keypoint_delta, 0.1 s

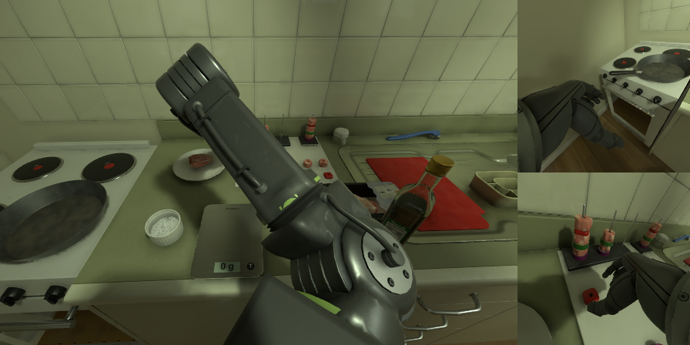R -44 445 672, -28 91 29, 72 0 70, 33, tips 13 8 105, 13 70 105, 5 36 62, -9 34 55, -18 34 49. L -500 287 -119, 17 88 44, 93 0 -37, 72, tips 13 3 104, 18 -82 105, 4 -82 105, -11 -82 102, -23 -83 89. Base. Head -58 40. Camera 497, 0 64 77, 100 0 0

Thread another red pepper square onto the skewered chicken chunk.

R498502499496499496502500503t500499500i500500500m500500500r500500499l500499501 L501500500i500500500m500499500l500500500 B500500500 E500500
